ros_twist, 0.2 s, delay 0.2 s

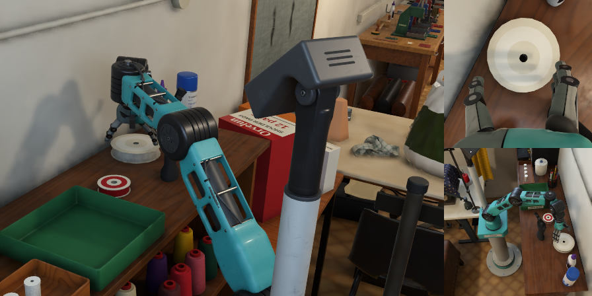R 550 -329 64, 20 -33 -92, -82 -57 3, 106, tips 0 -64 121, 19 63 123, 0 63 123, -19 63 123. Camera -227 869 669, 36 -84 -40, -90 -42 7

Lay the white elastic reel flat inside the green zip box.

twist: {linear: {x: 0.000, y: -0.009, z: -0.001}, angular: {x: 0.00, y: 0.00, z: 0.00}}
gripper: {position: 0.106}
thumb: {thumb_x: 0.000, thumb_y: 0.000, thumb_z: 0.000}
index: {index_x: 0.000, index_y: 0.000, index_z: 0.000}
middle: {middle_x: 0.000, middle_y: 0.000, middle_z: 0.000}
ring: {ring_x: 0.000, ring_y: 0.000, ring_z: 0.000}
